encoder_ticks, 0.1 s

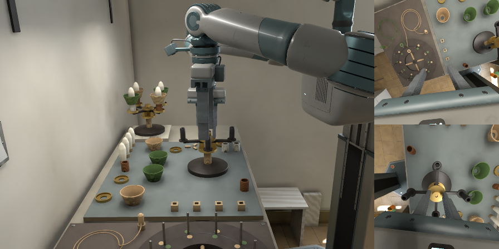R joints 101 22 -100 112 -83 81 -163, 518 -35 157, 0 0 -100, 95 -31 0, 39. L joints 105 49 -87 100 -78 102 -148, 595 300 294, 0 0 -100, -36 -93 0, 70. Torso joints 740. Base. Camera 760 1056 564, -15 -94 -31, -99 16 -3
3193,2296,915,3322,1104,2971,194,39,3244,2605,1059,3187,1165,3210,360,70,740,0,0,2048

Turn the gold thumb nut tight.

3193,2295,916,3321,1105,2972,166,0,3244,2605,1059,3187,1165,3210,360,70,739,0,0,2048
